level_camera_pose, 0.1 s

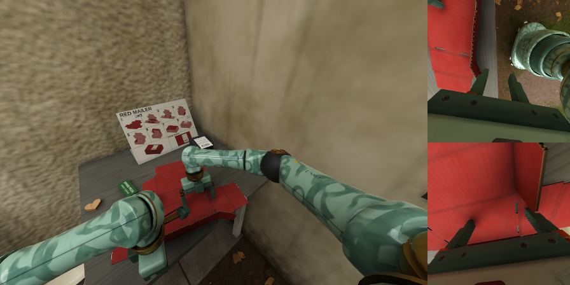R -60 540 364, 10 97 -22, 91 0 42, 110. L -139 462 144, -1 100 2, 42 2 -91, 44. Base. Head -26 34. Camera 557, 0 55 83, 100 0 0
R485635341510597478591500542110 L465615286499600502542502409044 B500500500 E500500

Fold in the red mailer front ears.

R485636341510597478591500542110 L461623281500600498542498409047
